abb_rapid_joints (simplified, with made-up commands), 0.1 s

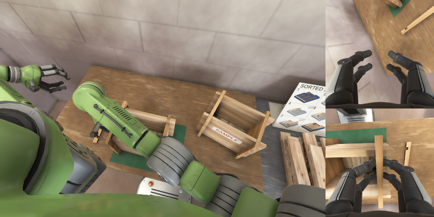R joints -66 20 54 29 47 -129 24, 299 294 218, 0 0 -100, 3 100 0, 8, tips 19 -12 146, 18 12 146, -18 12 146, -18 -12 146. L joints 66 14 70 20 101 -141 -35, 434 562 319, 55 -44 -71, -56 44 -71, 36, tips 18 26 147, 18 -26 147, -18 -26 147, -18 26 146. Torso joints 823. Base. Head 13 60. Camera 97 19 849, 48 11 -87, 22 -97 0
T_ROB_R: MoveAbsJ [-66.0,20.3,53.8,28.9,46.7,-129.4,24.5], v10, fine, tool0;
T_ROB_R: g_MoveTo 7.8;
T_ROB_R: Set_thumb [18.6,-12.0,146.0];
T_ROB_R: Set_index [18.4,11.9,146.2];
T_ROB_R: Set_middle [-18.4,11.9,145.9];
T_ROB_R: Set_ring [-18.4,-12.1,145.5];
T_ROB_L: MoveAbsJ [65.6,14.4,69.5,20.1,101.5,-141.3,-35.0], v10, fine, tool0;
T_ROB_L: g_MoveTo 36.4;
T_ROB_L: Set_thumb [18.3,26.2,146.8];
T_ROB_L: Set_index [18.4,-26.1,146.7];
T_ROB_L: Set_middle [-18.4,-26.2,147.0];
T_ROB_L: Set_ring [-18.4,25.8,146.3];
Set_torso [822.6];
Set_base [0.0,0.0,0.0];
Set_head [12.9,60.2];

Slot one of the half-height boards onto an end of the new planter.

T_ROB_R: MoveAbsJ [-66.0,20.2,53.1,29.9,46.8,-129.6,24.6], v50, fine, tool0;
T_ROB_R: g_MoveTo 0.0;
T_ROB_R: Set_thumb [18.5,20.2,125.7];
T_ROB_R: Set_index [18.4,-33.1,112.7];
T_ROB_R: Set_middle [-18.4,-31.0,114.9];
T_ROB_R: Set_ring [-18.4,30.0,115.5];
T_ROB_L: MoveAbsJ [65.6,14.5,70.1,19.7,101.9,-141.7,-34.4], v30, fine, tool0;
T_ROB_L: g_MoveTo 36.3;
T_ROB_L: Set_thumb [18.3,25.9,146.8];
T_ROB_L: Set_index [18.4,-25.6,146.7];
T_ROB_L: Set_middle [-18.4,-26.3,146.9];
T_ROB_L: Set_ring [-18.4,25.9,146.3];
Set_torso [818.5];
Set_base [0.1,0.1,0.0];
